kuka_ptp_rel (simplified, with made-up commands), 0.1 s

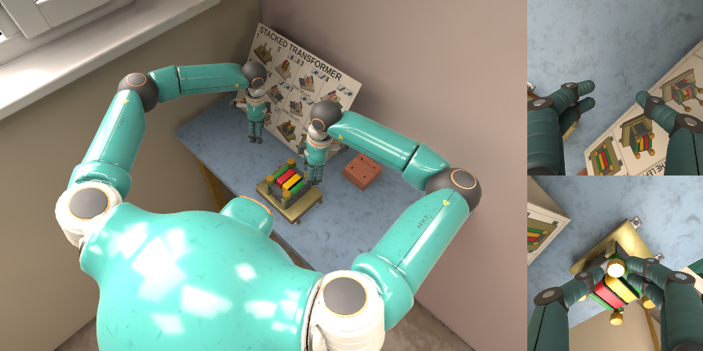R joints 82 46 -68 105 -91 86 47, 416 -69 115, -4 10 -99, -89 -46 -1, 27, tips 0 -22 145, 12 21 146, -12 22 147. L joints 90 42 -84 74 -86 78 60, 541 135 76, -1 0 -100, 98 18 -1, 49, tips 0 34 146, 12 -32 147, -12 -32 147. Torso joints 485. Base. Camera -96 -183 916, 48 24 -84, 37 -93 -6

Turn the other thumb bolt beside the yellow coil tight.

R: PTP_REL {A1 0.46, A2 0.08, A3 -0.71, A4 0.17, A5 0.13, A6 -0.42, A7 -12.55}
R: GRIP(27.0)
L: PTP_REL {A1 -0.06, A2 -0.05, A3 -0.02, A4 -0.08, A5 0.01, A6 -0.02, A7 -0.05}
